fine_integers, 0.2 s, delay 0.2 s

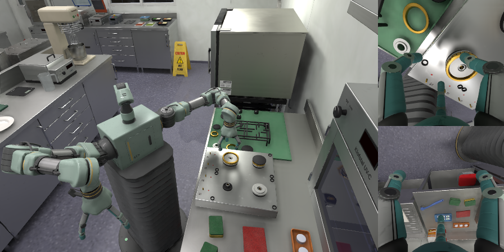R 416 -345 353, 0 0 -100, 0 100 0, 142, tips 0 -82 147, 71 41 147, -71 41 147. L 325 435 135, 1 0 -100, 96 28 1, 84, tips 0 50 146, 43 -25 146, -43 -25 147. Base. Camera 969 -428 1080, -60 53 -60, 68 73 -5
41591,-34521,35274,-18,-31413,-22,14210,0,-8182,14668,7070,4080,14674,-7070,4080,14674,32535,43453,13508,18752,25123,41,8361,0,5022,14615,4266,-2492,14643,-4325,-2466,14676,0,0,0

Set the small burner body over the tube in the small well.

41605,-34536,35265,-17,-31423,-18,14210,0,-8180,14669,7068,4079,14675,-7068,4079,14675,22541,47115,10889,20995,23403,20,8358,0,5043,14615,4265,-2487,14595,-4288,-2455,14674,10,-8,-1
